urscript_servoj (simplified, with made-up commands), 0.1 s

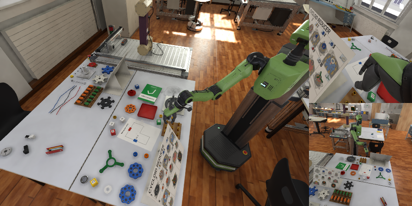R joints 50 6 63 -75 23, 733 -222 927, 6 16 -99, 92 -39 0, 12, tips 15 27 124, 15 66 125, 6 43 74, -10 40 66. Torso joints 686. Base. Camera 1169 217 1789, -38 -55 -74, -84 54 3
servoj([0.8690, 0.1126, 1.0995, -1.3139, 0.4020])
rq_move(222)
set_thumb([0.015, 0.027, 0.124])
set_index([0.015, 0.066, 0.125])
set_middle([0.006, 0.043, 0.074])
set_ring([-0.010, 0.040, 0.066])
set_torso([0.686])
set_base([0.000, 0.000, 0.0000])

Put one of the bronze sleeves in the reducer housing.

servoj([0.8061, 0.1351, 1.0249, -1.1743, 0.4601])
set_thumb([0.015, 0.028, 0.124])
set_index([0.015, 0.067, 0.126])
set_ring([-0.010, 0.041, 0.066])
set_base([0.000, 0.000, -0.0006])
